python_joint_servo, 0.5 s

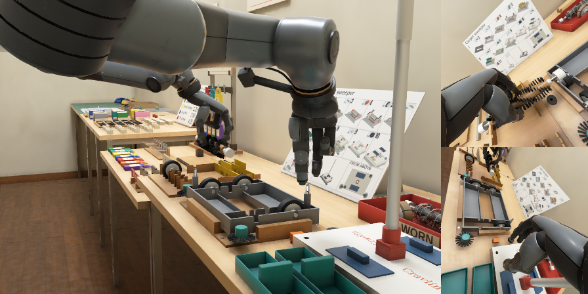R joints 0 60 -22 125 59 -55 -10, 466 -220 973, 0 -1 -100, 65 76 -1, 50, tips 17 13 123, 27 80 125, 6 80 124, -13 41 66. L joints -3 62 -31 125 18 -57 54, 480 272 956, -1 0 -100, -100 1 1, 36, tips 16 -20 123, 26 -73 125, 6 -73 124, -13 -42 57. Torso joints 796. Base. Camera 84 -846 1130, 34 92 -16, 94 -35 0
right.servo_j([-0.005, 1.044, -0.387, 2.188, 1.024, -0.959, -0.178])
right.gripper.move(0.050)
right.move_thumb(0.017, 0.013, 0.123)
right.move_index(0.027, 0.080, 0.125)
right.move_middle(0.006, 0.080, 0.124)
right.move_ring(-0.013, 0.041, 0.066)
left.servo_j([-0.059, 1.079, -0.536, 2.180, 0.314, -1.002, 0.949])
left.gripper.move(0.036)
left.move_thumb(0.016, -0.020, 0.123)
left.move_index(0.026, -0.073, 0.125)
left.move_middle(0.006, -0.073, 0.124)
left.move_ring(-0.013, -0.042, 0.057)
torso.move(0.796)
base.move(0.000, 0.000, 0.000)

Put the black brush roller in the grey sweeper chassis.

right.servo_j([-0.006, 1.045, -0.385, 2.189, 1.026, -0.959, -0.179])
right.gripper.move(0.051)
right.move_index(0.026, 0.080, 0.125)
right.move_ring(-0.013, 0.041, 0.067)
left.servo_j([0.131, 0.799, -0.796, 2.177, 0.075, -1.271, 1.064])
left.gripper.move(0.021)
left.move_thumb(0.018, -0.035, 0.121)
left.move_index(0.025, -0.065, 0.123)
left.move_middle(0.006, -0.066, 0.122)
left.move_ring(-0.013, -0.043, 0.056)
